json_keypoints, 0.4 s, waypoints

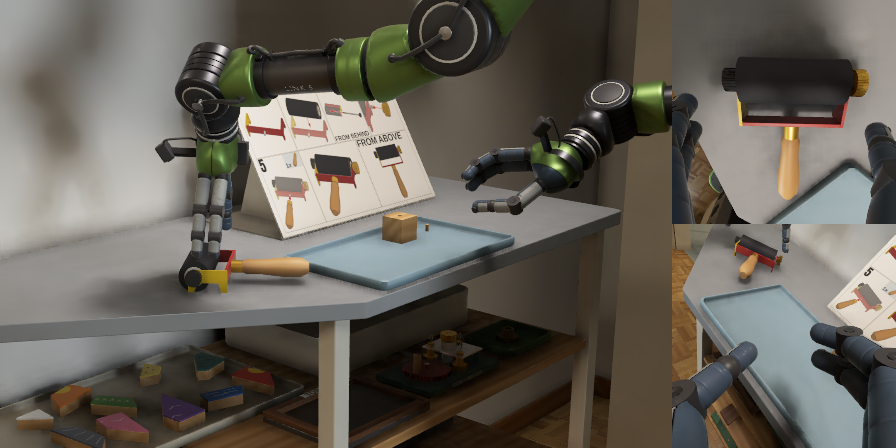R 419 26 117, 74 57 -36, 67 -59 45, 42, tips 0 -30 146, 12 29 147, -12 29 146. L 646 338 73, 3 2 -100, 59 -81 0, 126, tips 0 75 146, 12 -74 147, -12 -74 147. Base. Camera -484 1368 473, 64 -73 -25, -75 -66 1
{"right": {"points": [330.3, -42.8, 160.1, 398.2, 43.9, 103.3, 439.7, 7.5, 131.1], "thumb": [0.0, -30.0, 145.9], "index": [11.5, 28.7, 146.6], "middle": [-11.5, 29.0, 146.1]}, "left": {"points": [642.2, 334.9, 193.2, 689.3, 278.7, 73.4, 602.9, 396.5, 73.2], "thumb": [0.0, 75.3, 145.6], "index": [11.5, -74.1, 146.9], "middle": [-11.5, -73.6, 146.8]}, "base": [0.0, 0.0, 0.000]}

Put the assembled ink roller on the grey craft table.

{"right": {"points": [330.3, -42.8, 160.1, 398.2, 43.9, 103.2, 439.8, 7.5, 131.1], "index": [11.5, 29.3, 146.6], "middle": [-11.5, 29.1, 146.1]}, "left": {"points": [611.8, 334.8, 258.7, 658.4, 278.4, 138.8, 572.0, 396.3, 138.8], "thumb": [0.0, 75.2, 145.7], "index": [11.5, -74.1, 147.0], "middle": [-11.5, -73.9, 146.9]}, "base": [0.0, 0.1, 0.000]}
